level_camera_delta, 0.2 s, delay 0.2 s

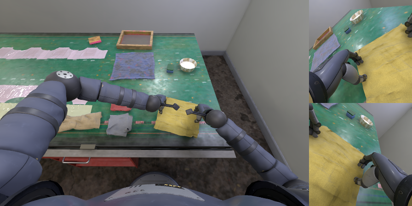R 238 632 347, -8 100 5, 24 -3 97, 38, tips 15 20 124, 24 74 125, 6 74 125, -10 40 66, -21 39 59. L 46 632 403, 9 100 0, -24 2 -97, 40, tips 15 -20 125, 24 -74 126, 6 -74 125, -10 -40 66, -21 -39 59. Base. Head 0 55. Camera 1500, 0 82 57, 100 0 0

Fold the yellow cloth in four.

R500503500500500500501t500500500i500500500m500500500r500500501l500500500 L500503500500500500501t500499499i500500500m500500500r500500500l501500499 B500500500
